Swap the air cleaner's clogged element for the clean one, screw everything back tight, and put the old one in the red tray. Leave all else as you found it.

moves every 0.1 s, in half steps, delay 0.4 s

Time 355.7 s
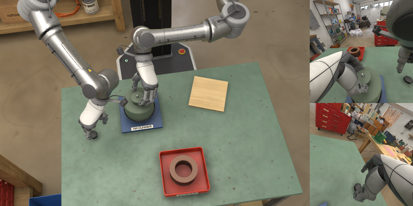C562 R436786370500600500435500424042t512510634i516591636m507547580r489543571e398691442 L476775400465590475442500582043t514480634i525422636m506421635r489429631e563728454

R495518505 L502476502t499505500i500494500m500493500r500491500e502498500
L502456502t499507500i500492500m500491500r500486500
L503446504t499508500i500491500m500490500r500485500
L503444504t499508500i500490500m500490500r500485500
L513446505t499508500i500490500m500490500r500487500
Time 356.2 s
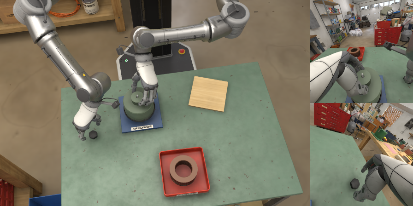C562 R428797373500600500435500424042t512510634i516591636m507547580r489543571e394695443 L476774400465590475443500582048t513483634i525419636m506418636r489426631e563728454

L531450504500496500500m500494500r500492500
L562452506500492500500m500498500
L585454507500490502500
L598456509498488502500e578488523
L600458511498488502500e575488526
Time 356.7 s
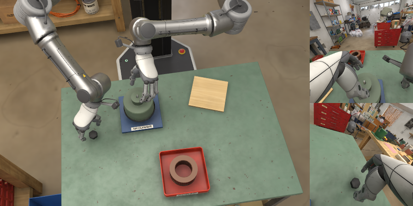C562 R428798373500600500435500424042t512510634i516591636m507547580r489543571e394696443 L476762400465590475443500582073t511494634i525405636m506404636r489405631e564721454

L600458509500488500500e571486529
L600458509500488500500
L598458509498488502500
L600458509498488502500
L600458509500488500500
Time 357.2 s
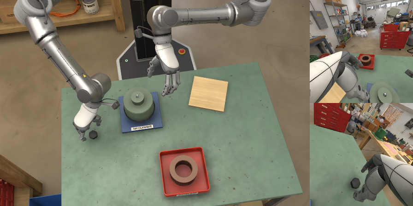C562 R428798373500600500435500424042t512510634i516591636m507547580r489543571e393696443 L497750401466589471435500576079t511497634i525401636m506401636r489401631e581715459

L594460510500488500500
L575468507498490500500
L554476505500492500500
L529486504
L511494502500498500500
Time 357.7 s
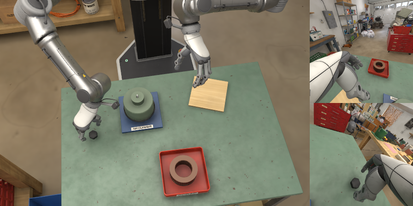C562 R428798373500600500435500424042t512510634i516591636m507547580r489543571e393696443 L523740403468588466427500569079t511497634i525401636m506401636r489401631e600710470

hold
hold
R501500504500492500500i500499500 L501498504
R501502504500482500500t500503500i500495500
R501506504500474500500
